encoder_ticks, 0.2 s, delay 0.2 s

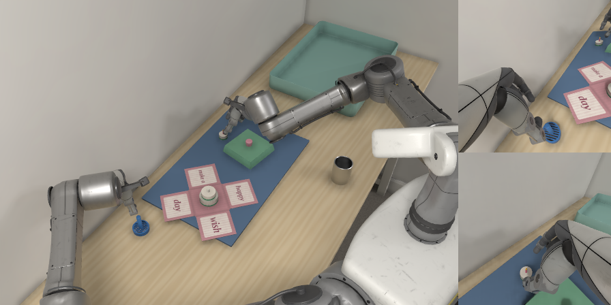R joints 72 53 -85 104 33 -74 142, 762 -194 871, 37 30 -88, 63 -77 1, 33, tips 13 17 134, 16 85 135, 7 47 80, -11 43 71. L joints 53 62 -44 89 -99 58 -161, 674 223 908, -8 -24 -97, -95 31 0, 19, tips 16 -26 122, 17 -75 123, 7 -47 81, -11 -43 72. Torso joints 640. Base. Camera -59 542 1850, 52 -47 -71, -68 -74 -1
2863,2649,1083,3231,2421,1203,3661,33,13,17,134,16,85,135,7,47,80,-11,43,71,2654,2757,1549,3063,923,2703,216,19,16,-26,122,17,-75,123,7,-47,81,-11,-43,72,640,0,0,2048

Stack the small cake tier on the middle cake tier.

2845,2623,1079,3197,2401,1217,3664,26,14,21,134,16,77,135,6,47,79,-11,43,71,2654,2757,1549,3063,923,2703,216,19,15,-26,122,17,-75,123,7,-47,81,-11,-43,72,640,0,0,2048
